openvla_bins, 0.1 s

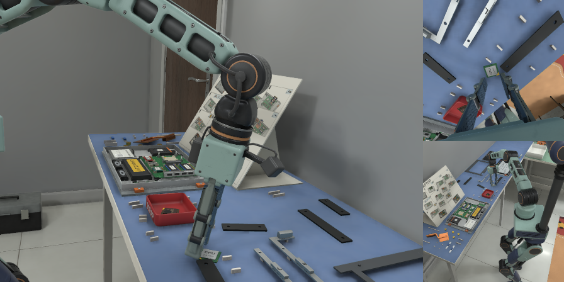R -20 163 635, -26 93 27, -24 21 -95, 39. Base. Camera 329, 7 -97 -23

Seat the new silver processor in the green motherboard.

128 129 128 128 128 128 72 128 128 128
